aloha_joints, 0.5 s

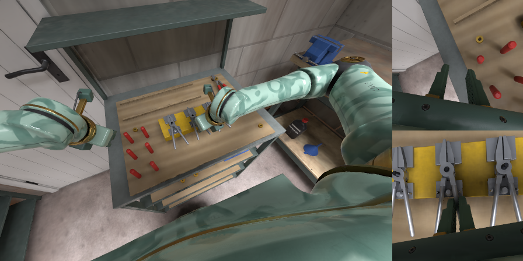R joints 86 51 -96 136 73 -93 105, 435 -160 65, 45 11 -88, 22 -97 0, 7. L joints 109 44 -108 131 85 -94 85, 473 168 121, 50 3 -87, -51 -80 -32, 30. Torso joints 280. Base. Camera 156 -26 482, 52 -20 -83, -36 -93 0
[1.905, 0.773, -1.887, 2.294, 1.481, -1.643, 1.476, 0.27, 1.510, 0.890, -1.677, 2.374, 1.268, -1.617, 1.837, 0.06, 0.280, 0.000, 0.000, 0.000]

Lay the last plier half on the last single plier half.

[1.904, 0.773, -1.887, 2.294, 1.481, -1.642, 1.476, 0.27, 1.490, 0.888, -1.683, 2.366, 1.238, -1.607, 1.835, 0.00, 0.280, 0.000, 0.000, 0.000]
